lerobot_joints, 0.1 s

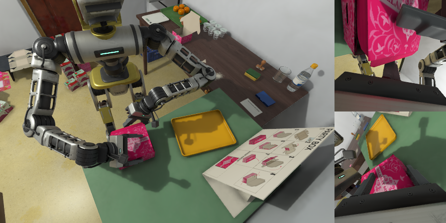R joints 54 24 -49 86 94 -75 -18, 473 17 927, -10 78 -62, 86 -24 -44, 88. L joints 60 42 -71 124 82 -57 78, 343 -10 918, 1 -71 -71, 7 -71 70, 0. Torso joints 378. Base. Camera 735 -5 1570, -51 25 -82, 34 94 7
{"right_j1.pos": 54.1, "right_j2.pos": 23.6, "right_j3.pos": -49.4, "right_j4.pos": 85.6, "right_j5.pos": 94.4, "right_j6.pos": -74.8, "right_j7.pos": -17.7, "right_grip.pos": 80, "left_j1.pos": 60.0, "left_j2.pos": 42.3, "left_j3.pos": -70.7, "left_j4.pos": 123.8, "left_j5.pos": 82.1, "left_j6.pos": -56.8, "left_j7.pos": 77.9, "left_grip.pos": 0, "t1.pos": 377.7, "forward.pos": 0.0, "left.pos": 0.0, "turn_left.pos": 0.0}

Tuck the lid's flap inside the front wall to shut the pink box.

{"right_j1.pos": 54.0, "right_j2.pos": 23.6, "right_j3.pos": -49.4, "right_j4.pos": 85.8, "right_j5.pos": 94.3, "right_j6.pos": -74.7, "right_j7.pos": -17.6, "right_grip.pos": 80, "left_j1.pos": 60.1, "left_j2.pos": 41.9, "left_j3.pos": -70.5, "left_j4.pos": 122.1, "left_j5.pos": 83.3, "left_j6.pos": -56.9, "left_j7.pos": 76.4, "left_grip.pos": 0, "t1.pos": 377.7, "forward.pos": -0.2, "left.pos": 0.0, "turn_left.pos": 0.0}
